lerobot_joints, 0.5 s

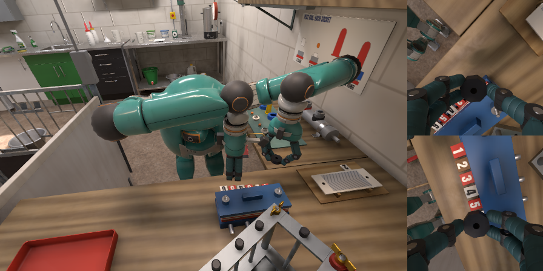R joints 139 34 -73 88 -68 97 -79, 434 71 142, -1 2 -100, 97 -25 -2, 27, tips 0 -22 145, 12 22 146, -12 21 146. L joints 148 87 -92 121 -60 93 104, 405 221 136, -1 -1 -100, 76 65 -1, 27, tips 0 22 145, 12 -21 146, -12 -22 147. Torso joints 355. Base. Camera 797 -46 552, -80 8 -60, 13 99 -5
{"right_j1.pos": 138.6, "right_j2.pos": 34.2, "right_j3.pos": -72.5, "right_j4.pos": 87.9, "right_j5.pos": -67.7, "right_j6.pos": 96.9, "right_j7.pos": -78.5, "right_grip.pos": 21, "right_thumb_x.pos": 0.0, "right_thumb_y.pos": -22.0, "right_thumb_z.pos": 144.6, "right_index_x.pos": 11.5, "right_index_y.pos": 22.4, "right_index_z.pos": 146.4, "right_middle_x.pos": -11.5, "right_middle_y.pos": 21.2, "right_middle_z.pos": 146.2, "left_j1.pos": 147.5, "left_j2.pos": 87.1, "left_j3.pos": -92.1, "left_j4.pos": 121.2, "left_j5.pos": -60.0, "left_j6.pos": 92.7, "left_j7.pos": 104.3, "left_grip.pos": 21, "left_thumb_x.pos": 0.0, "left_thumb_y.pos": 21.9, "left_thumb_z.pos": 144.8, "left_index_x.pos": 11.5, "left_index_y.pos": -21.2, "left_index_z.pos": 146.5, "left_middle_x.pos": -11.5, "left_middle_y.pos": -22.3, "left_middle_z.pos": 146.8, "t1.pos": 354.9, "forward.pos": 0.0, "left.pos": 0.0, "turn_left.pos": 0.0}

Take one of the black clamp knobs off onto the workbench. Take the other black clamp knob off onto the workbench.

{"right_j1.pos": 146.3, "right_j2.pos": 30.6, "right_j3.pos": -80.1, "right_j4.pos": 92.8, "right_j5.pos": -61.7, "right_j6.pos": 86.9, "right_j7.pos": -11.5, "right_grip.pos": 10, "right_thumb_x.pos": 0.0, "right_thumb_y.pos": -13.2, "right_thumb_z.pos": 141.7, "right_index_x.pos": 11.5, "right_index_y.pos": 14.6, "right_index_z.pos": 144.2, "right_middle_x.pos": -11.5, "right_middle_y.pos": 14.1, "right_middle_z.pos": 144.2, "left_j1.pos": 139.9, "left_j2.pos": 91.7, "left_j3.pos": -95.0, "left_j4.pos": 133.4, "left_j5.pos": -68.1, "left_j6.pos": 83.4, "left_j7.pos": 92.1, "left_grip.pos": 9, "left_thumb_x.pos": 0.0, "left_thumb_y.pos": 12.3, "left_thumb_z.pos": 141.7, "left_index_x.pos": 11.5, "left_index_y.pos": -13.7, "left_index_z.pos": 144.3, "left_middle_x.pos": -11.5, "left_middle_y.pos": -14.3, "left_middle_z.pos": 144.3, "t1.pos": 354.8, "forward.pos": 0.1, "left.pos": 0.0, "turn_left.pos": 0.0}
